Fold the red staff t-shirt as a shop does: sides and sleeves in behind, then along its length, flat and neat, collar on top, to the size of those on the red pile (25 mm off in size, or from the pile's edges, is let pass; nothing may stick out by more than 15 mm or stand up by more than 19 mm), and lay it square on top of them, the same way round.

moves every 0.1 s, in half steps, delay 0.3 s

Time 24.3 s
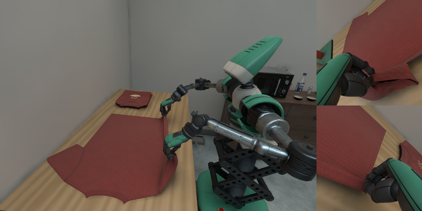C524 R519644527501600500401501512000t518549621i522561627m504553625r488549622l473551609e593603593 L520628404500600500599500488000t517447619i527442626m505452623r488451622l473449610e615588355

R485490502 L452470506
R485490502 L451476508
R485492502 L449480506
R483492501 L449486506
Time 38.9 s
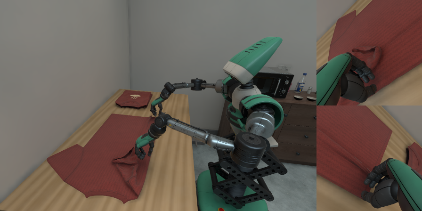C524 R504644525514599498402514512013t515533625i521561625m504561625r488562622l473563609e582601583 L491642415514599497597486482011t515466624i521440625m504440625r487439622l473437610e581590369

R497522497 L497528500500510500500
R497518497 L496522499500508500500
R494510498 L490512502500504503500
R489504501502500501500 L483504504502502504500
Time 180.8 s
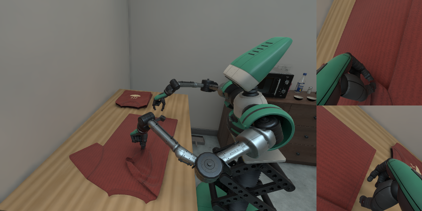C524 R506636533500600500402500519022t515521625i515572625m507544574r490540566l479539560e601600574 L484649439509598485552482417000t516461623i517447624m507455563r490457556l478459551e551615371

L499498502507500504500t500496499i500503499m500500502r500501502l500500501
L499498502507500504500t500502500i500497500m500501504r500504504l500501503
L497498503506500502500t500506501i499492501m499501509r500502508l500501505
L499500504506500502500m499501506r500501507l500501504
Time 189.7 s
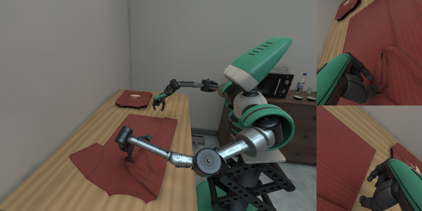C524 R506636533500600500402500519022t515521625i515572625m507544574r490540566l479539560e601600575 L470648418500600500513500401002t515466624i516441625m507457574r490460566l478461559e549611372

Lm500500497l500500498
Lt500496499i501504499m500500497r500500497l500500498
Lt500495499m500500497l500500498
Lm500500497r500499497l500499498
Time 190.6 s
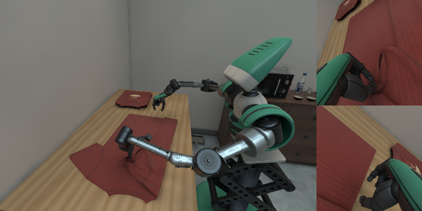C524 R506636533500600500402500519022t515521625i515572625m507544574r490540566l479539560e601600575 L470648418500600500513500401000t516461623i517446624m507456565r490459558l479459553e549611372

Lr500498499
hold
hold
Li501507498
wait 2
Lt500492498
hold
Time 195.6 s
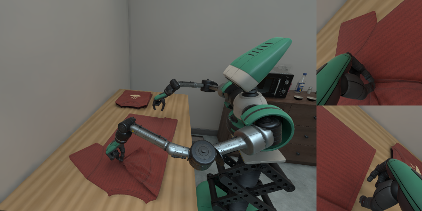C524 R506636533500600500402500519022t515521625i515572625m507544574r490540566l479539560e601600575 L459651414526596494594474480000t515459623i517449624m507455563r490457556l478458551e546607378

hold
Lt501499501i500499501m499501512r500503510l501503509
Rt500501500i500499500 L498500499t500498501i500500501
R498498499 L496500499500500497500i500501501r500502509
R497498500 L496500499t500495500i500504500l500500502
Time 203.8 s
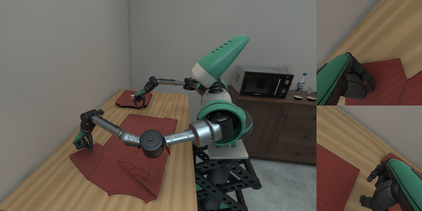C524 R469637547500600500403500526020t515522625i515572625m507544574r490540566l479539560e567600582 L414651432527596492592472474000t514462625i518450625m506456573r490460566l478460559e499606391

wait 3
Lt501497499
hold
hold
R496502499i500499500 L498492499500500503500t501496499
R490504499t500501500i500499500 L494484498500498506500t501497499m500500501
R486506498500498500500 L491478495502498507500t501501499i500493501
R484506497 L490478494503498508500t501500499i500494501
R481508497500498500500t500501500i500499500 L485478492502496510500t500506500i499488501
R480508496500498500500t500501500i500498500 L484482491502496510500t500501500i499494500
R479508497500498500500t500505499i500496499r500500499l500500499 L481486491504496511500t500505500i498492499
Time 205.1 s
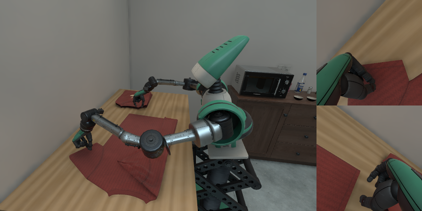C524 R468637547500600499403501525019t515523625i515571625m507544574r490540566l479539560e566601581 L413649431524597493593475474000t514462625i518450625m506456574r490460566l478460559e499606390

R476508497502498501500t500502500i500498500r499500500 L478492492504496511500t501501500i499497500
R476508497502496501500t500504499i500497499r500500499 L477496490504496511500t501505500i499494500
R476508497t501506499i501494499m500500497r500500498l500501498 L475496489502498510500i499496500
R477508496t500501500i500501500m499500500r500500501l500500501 L474498488502498510500t500505500i499495500
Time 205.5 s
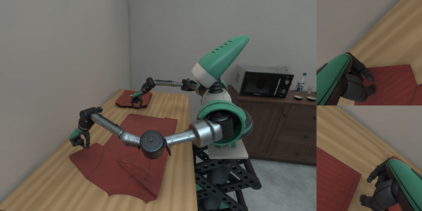C524 R464639546501600499403501524017t515524625i515569625m507544574r490540566l479539560e563602580 L409645430517598496596482476001t514465624i517442626m506456574r490460566l478460559e499605388

R477508496499498502500t500503500i500498500m500500499r500500499l501500500 L472496489502496510500t500502500i499497500
R477508496t499497501i499502501m500500502r500500501l500500501 L471498491502496510500t500503500i500497500
R479508497502498501500 L471496491502498510500i500497500
R480508499502498501500r500500501 L472498489502498510500
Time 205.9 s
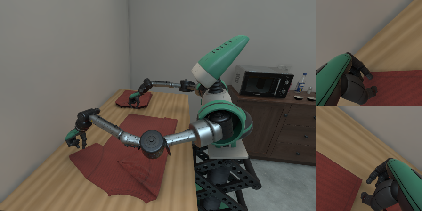C524 R459641545501600500402501522010t516530624i516565624m506544572r490540565l479539558e559604578 L404645428510599498597489478008t515470624i515437626m506456574r490460566l478460559e499605389

R483508498500498500500t500499500i500499500 L475498489501498508500t500502500i499497500
R486506498500498500500i500499500 L477500490502498507500
R489504498 L480500493500498506500
R493502499 L488500495
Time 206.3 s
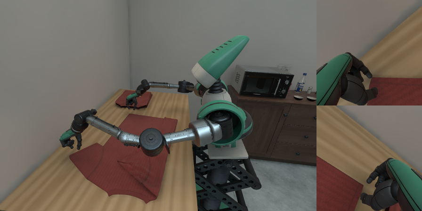C524 R454643545500600500402500520013t515527625i515567625m507544574r490540566l478539559e555605575 L398644425504600499598496480013t515472624i515433626m506456574r490460566l478460559e498604391

hold
L500498500502500501500
hold
R500500500
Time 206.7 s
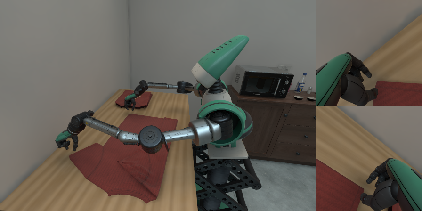C524 R451644544500600500402500520013t515527624i515567625m507544574r490540566l478539559e553605574 L394644424501600500598499481015t515474624i515431626m506456574r490460566l478460559e497602394

R499504502 L500504500
R497510500 L498510499
R497516500 L496516499
R496520499500498500500 L496518499
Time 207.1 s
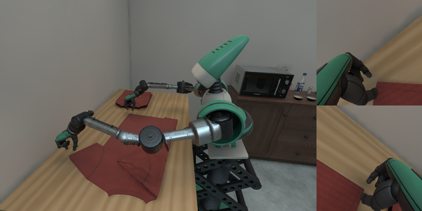C524 R451644544500600500402500520013t515527624i515567625m507544574r490540566l478539559e553605574 L394644424500600500598500481015t515474624i515431626m506456574r490460566l478460559e497603393

R497522500 L496518499
R497520500 L496518499
R497518500 L496516499
R497514500 L497512500
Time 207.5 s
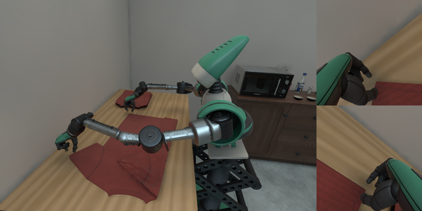C524 R451647544500600500402500519013t515527624i515567625m507544574r490540566l478539559e553607574 L393647424500600500598500481015t515474624i515431626m506456574r490460566l478460559e497603395

R497508500 L500508500
hold
hold
hold
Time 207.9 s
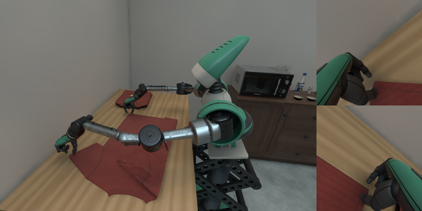C524 R450651544500600500402500519013t515527624i515567625m507544574r490540566l478539559e553608573 L392651423500600500598500481015t515474624i515431626m506456574r490460566l478460559e497604397

hold
R500502500 L500500500
L500502500
R501504498 L500504500
R501504498 L501504498
R502506501 L501504498
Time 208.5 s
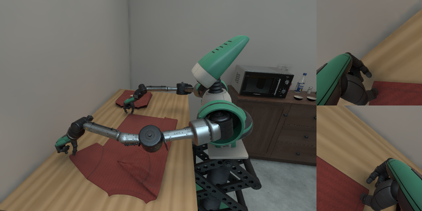C524 R450652544500600500402500519013t515527624i515567625m507544574r490540566l478539559e552608573 L392651423500600500598500481015t515474624i515431626m506456574r490460566l478460559e497604397

R502504501 L500504500
R500504500 L500504500
R500504500 L500504500
R500504500 L501504498
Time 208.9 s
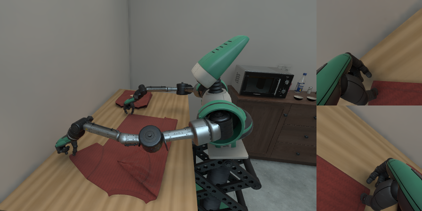C524 R450653544500600500402500519013t515527624i515567625m507544574r490540566l478539559e553609573 L392652423500600500598500481015t515474624i515431626m506456574r490460566l478460559e497604397

R500504500 L500504500
R500504500 L500504500
R501506498 L500504500
L500504500
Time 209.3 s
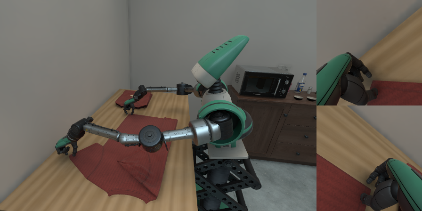C524 R450654544500600500402500519013t515527624i515567625m507544574r490540566l478539559e553609573 L392653423500600500598500481015t515474624i515431626m506456574r490460566l478460559e497604397

L500504500i500501500
Rt501500500 L500504500
L500506500
Li500501500
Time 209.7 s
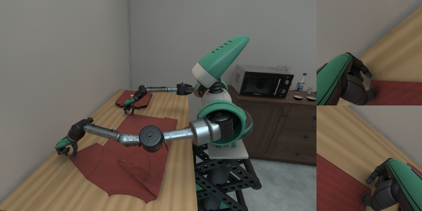C524 R450654544500600500402500519013t514527624i515567625m507544574r490540566l478539559e553609573 L392654423500600500598500481015t515474624i515431626m506456574r490460566l478460559e497605397

hold
R499506502 Lt500500501
hold
Li500501499
R500506500t501500501
Lt501501500
Li500499500
Rt501501500i500498500 Lt501499500i500501501
R500506500t501505499i501496499r500500499 L500506500t500496499i500501500
R503506500t500503500i500498500r500501500 L503506500t501492498i501506499m500500498r500500498l501500499
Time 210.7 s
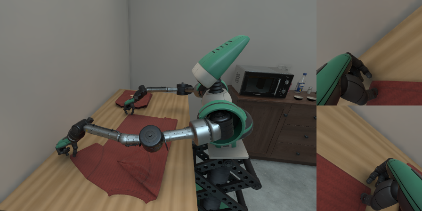C524 R450654544500600500402500519012t515528625i515567625m507544574r490540566l478539559e553609573 L392654423500600500598500481013t515473624i515433625m506456574r490460566l478460559e497605398

Rt500503499i500498499r500501500 L503504500t500499500i500501500m500500501r500500501l500500501
R503504500t501506498i500495499m500500498r500500499l501500499 L504504498t501497500i500504500m499500500r501500500l501500500
R503504500t500502500i500497500m499500500r500499500l501500500 Lt500502501i499499501m500500501r500500501l500500501
R506504500t500503500i500499500 L504504498t500498501i500504500
Rt500498501i500502501m500500501r500500501 L504504498t500502501i500501500
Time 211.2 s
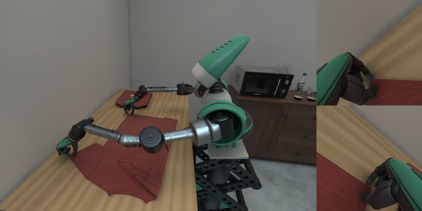C524 R450654544500600500402500519008t515530624i516564625m507544574r490541566l478539559e553609573 L393654423500600500598500481007t515469623i516437625m506456573r490460565l479461559e498605396

R506504500t500502501i500498501l500500501 L505504497t500497499i501506498r500500499l500500499
L504504498t501492498i502511497m500500497r500500497l500500497
R506504500t500502501i500495500 L506504500t501489497i502513496l501500497
R506506500t500501500 L506504500m500500497r500500497
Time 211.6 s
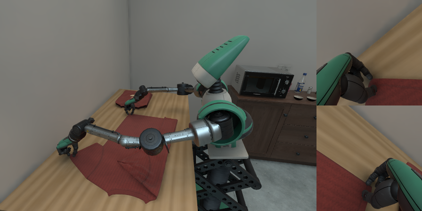C524 R451654544500600500402500519003t515534624i516562625m506544574r490540566l479539559e554609573 L393654423500600500598500481005t515467624i515438625m506457574r490460566l479461559e498606394

R504506501t501506498i501492497m500500499r500500498l500500499 Lm500500497r500500497l501499498
R504506501t501510497i502488496m500500497r500500497l500500497 L504504498t501493498m500500497l500500498
R504504501t501511496i502488495 L504504498i501506498m500500497r500500497l500500498
R504504501i501491497m500500497r500500497 Lm500500497r500500497l500500498
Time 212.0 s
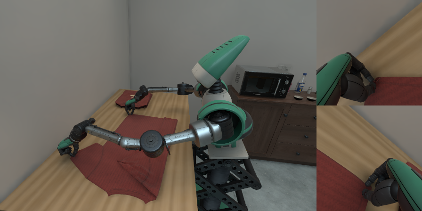C524 R452654544500600500402500519000t515538624i516558626m506544574r490540566l479539560e554609574 L395655423500600500598500481000t515461623i517447623m507456571r490460563l479461557e499608393

Rm500500497r500500497l501501498 Li501507498m500500497l500499498
Rm500500497l501501498 Lm500500497r500499497l500499498
Rm500500497r500500497l501501498 Lm500500497l500499498
Rm500500497r500500497l500500498 Lt500493498i501508498
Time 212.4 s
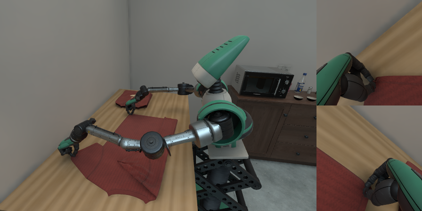C524 R453654544500600500402500519000t515541623i516554624m506544571r490540563l479539557e555609574 L395655423500600500598500481000t516460623i517446624m507456568r490460560l479460554e499608391

R500506500m500500497l500500498 Li501508497m500499498r500499499l500499499
Rm500500497r500501497l500500498 Lt501492498l500499499
R502504501500500500500m500500497l500501498 L500506500i502509497r500498499
hold
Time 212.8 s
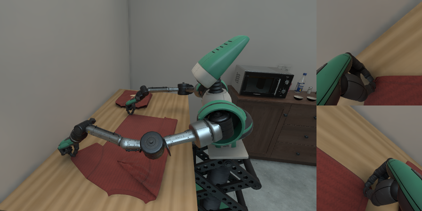C524 R453654544500600500402500519000t515541623i516554624m507544567r490540559l479540554e555609574 L395655423500600500598500481000t515460623i516446624m507456564r490459557l478459552e499608391

Rm500501498r499501499l500501498
R499506502 L500506500t501492497i501510496
Rr499501499 L500504500
Rr500502499
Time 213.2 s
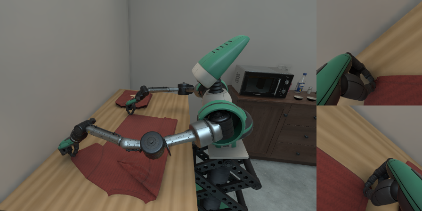C524 R453654544500600500402500519000t515541623i516554624m507544564r490541557l479541552e555609574 L395655423500600500598500481000t516459623i517446625m507455563r490457556l478458551e499608391

Lt501493498
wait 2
R502502501 L501500498
R502498501 L501496498
R502492501t501508498 L501490498
R503488500t501507498 L502484501t501494498
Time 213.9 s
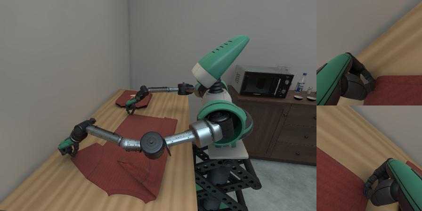C524 R453654544500600500402500519000t515541623i516553624m507545563r490543556l478542551e555609574 L395655423500600500598500481000t515458623i517448624m507455563r490457556l478458551e499608391

R503484500 L503482500i501507498
R503484500500502500500t501506498 L503482500
R503486500 L501486498
R501490498t500501502i500500502m500499511r500497510l501497509 L501490498t501493498i501508497
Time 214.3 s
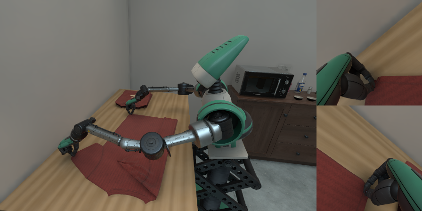C524 R453653544500600500402500519000t515542623i517552624m507545563r490543556l478542551e555609574 L396653423500600500598500481000t515458623i517448624m507455563r490457556l478458551e499608390

L501494498t500501501i500500501m499501511r500503510l501503509
Ri500498501 Lt500499501i500501501
Rt501505498i501494498
Rt501508497i501491497m500500499r500500499l500501499 Lt501499500m500500503
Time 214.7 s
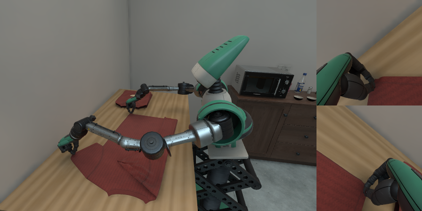C524 R453651544500600500402500520000t515541624i517553625m507544565r490542557l479541552e555608575 L396650423500600500598500481000t515459623i517448624m507455563r490457556l478458551e499607390

Rt501506498i501494498m500500497r500500497l500500498 Lt501493498i501508497m500500499r500499499l500500499
Rr500500498 Lt501495498i501506498m500500498r500500498
Rt501504499i501497499m500500499 L501498498499506502500t501497499i501503499r500500499
Rt501500499i500500499m500500502r500500501l500500501 L501498498496510502500t501500500i500499500m500500501r500500501
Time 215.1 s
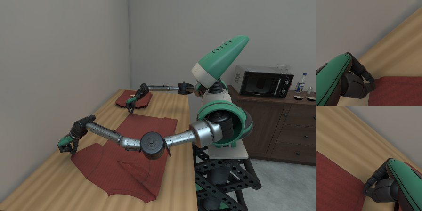C524 R453650544500600500402500520000t514541625i516552626m507544574r490540566l479539559e555608575 L396650423500600500598500481000t514460624i516447626m506456574r490460566l479461560e499607389

R503498500t500494499i499506500m500500503r500500502 L503498497495514503500t501504500i499494500m500500502l500500501
Rt501497500i500502500 L503498500493518505500t500502500i499496500
Rt500493500i499507500r500500502l500500501 L503498497493520505500t500506500i499493500
Rt500497500i499503500 L503498497490522505500t500502500i500497500
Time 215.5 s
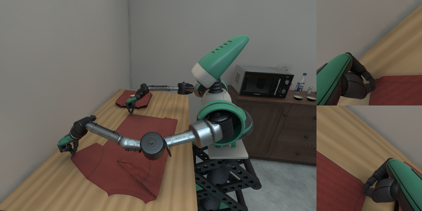C524 R453650544500600500402500520000t514541625i517553626m507544572r490540564l479539558e555608575 L396650422499600499597500477000t515460624i517448626m506456572r490460565l479461558e499607389

R503498500t500495500i499506500 L504500495490522505500t500505500i499494500
Rt501498500i500502500 L504500498490524505500t500502500i499497500
R503498500t500495500i499504500 L504498495490524505500t500505500i499495500
Rt500498500i500502500 L503496497490524505500t500502500i500498500
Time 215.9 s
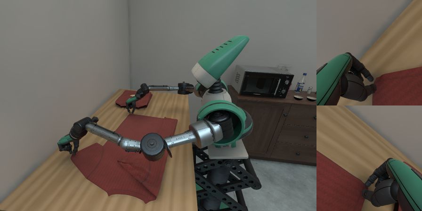C524 R454650544500600500402500520001t515535624i516558625m507544574r490540566l478539559e555608575 L396649422496600494593502464000t515465624i516442625m506456574r490460566l478461559e500608388

Rt500495500i500505500 L503498497492524503500t500505500i499495500
R503498500t500498500i500502500 L504498498493522505500t500502500i499497500
Rt500495500i499505500 L504498498493520505500t500505500i499495500
Rt500498500i499502500 L503498497493518505500t501502500i500497500
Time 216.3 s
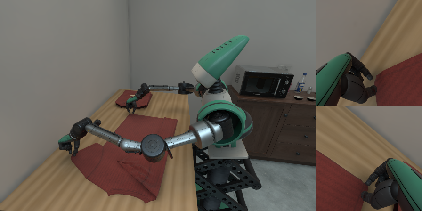C524 R454650544500600500402500520007t515531624i515562625m507544574r490540566l478539559e556608575 L397649421491599487586502449006t515468624i515438625m506456574r490460566l478461559e500608386

R501498498t500496500i500505500 L503498497493516505500t500505500i500495500
Ri500503500 L503498497495514503500
Lt500503500
hold
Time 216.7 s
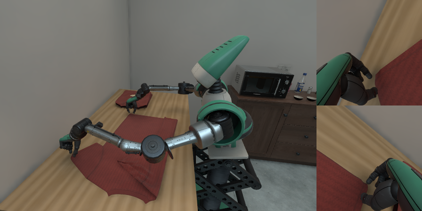C524 R454650544500600500402500520013t515527624i515566625m507544574r490540566l478539559e556608575 L397649420486598484577501437012t515472624i515434625m506456574r490460566l478461559e500608386

hold
hold
R503502500t500498500i500501500 L501502498500502500500t500501500i500499500
R506504500t500497500i500502500 L504504498500504500500t500502500i500498500
R508506499 L505508497500504500500
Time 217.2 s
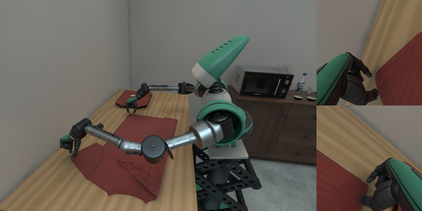C524 R454650544500600500402500520016t515525624i515569625m507544574r490540566l478539559e556608575 L397649420484597483573500432017t515476624i515431625m506456574r490460566l478461559e500608385

R508506499i500502500 L505508497500504500500t500502500i499497500
R508508499i500502500 L507510495500504500500t500502500
R508508499t501498500i500503500 L505508497500504500500t500502500
R507506498500498500500i500502500 L505508497500504500500i500499500
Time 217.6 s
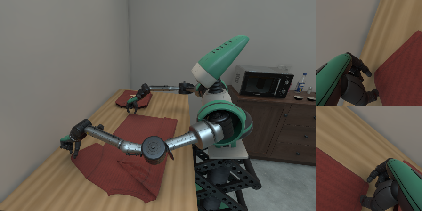C524 R455651544500600500402500519020t515522624i515571625m507544574r490540566l478539559e557608575 L398650419483597483572500430019t515477624i515429625m506456574r490460566l478461559e501609384

R506504500t500498500 L503506497500504500500
L503504497
R503500500
hold
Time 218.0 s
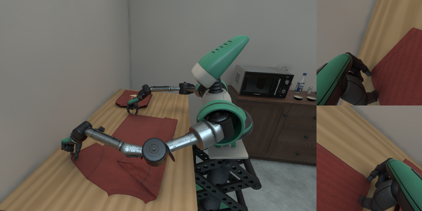C524 R457652543500600500402500519023t515521624i515573626m507544574r490540566l478539559e558608576 L399652419483597483570500428022t515479624i515427625m506456574r490460566l478461559e502610383

hold
R500500500
R500502500 L500500500
R500504500 L500502500
R500504500 L500504500
R500504500 L500504500
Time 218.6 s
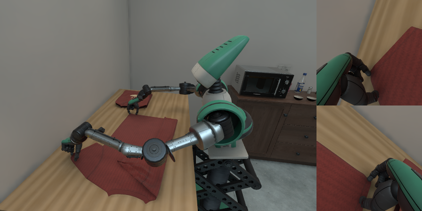C524 R457652543500600500402500519023t515520624i515573626m507544574r490540566l478539559e558608576 L399652419483597483569500428022t515479624i515427625m506456574r490460566l478461559e502610383

R500504500 L500504500
R500506500 L500504497
L500504497
R503504500 L500504500
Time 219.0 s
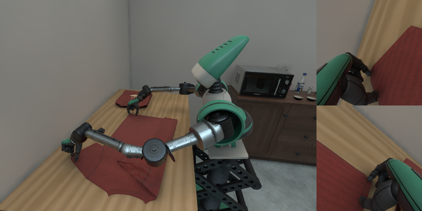C524 R457653543500600500402500519023t515520624i515573626m507544574r490540566l478539559e558609576 L399653419483597483569500428022t515479624i515427625m506456574r490460566l478461559e502610383

R503506500 L500504500
L500504500
L498504499
hold
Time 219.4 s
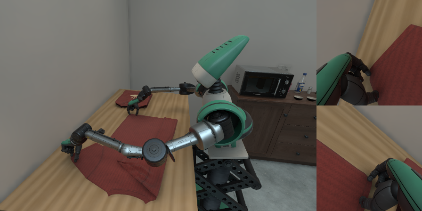C524 R457654543500600500402500519023t515520624i515573626m507544574r490540566l478539559e559609576 L399654418483597483569500428022t515479624i515427625m506456574r490460566l478461559e502611383

L500504500
L500504500t501501500
Li500499500
hold
Rt500499501i499499500
hold
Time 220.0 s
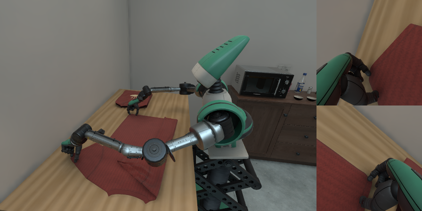C524 R457654543500600500402500519023t515521624i515573626m507544574r490540566l478539559e559609576 L399654418482597483569500428023t515479624i515427625m506456574r490460566l478461559e502611384

Lt501501501
R500506500
Rt501502500i501497500 Lt501499500i500501500
Rt501501500i501498500 L500506497t500496500i500504500
R503506500t500503500i500496500 L501506496t501491498i501509498m500500497r500500498l501500498
R506506500t500506499i500495499r500500499 L503506497t501486497i501513497r500500497
R506506500t501510498i501490498m500500497r500500497l501501498 L503506497t501487497i501512497m500500497l501499497
R504506498t501514497i502487497 L503504497i501507499m500500497r500500497l501500497
R503506500m500500497r500500497l501501497 L501504496t501494499i500504500m500500497r500500497
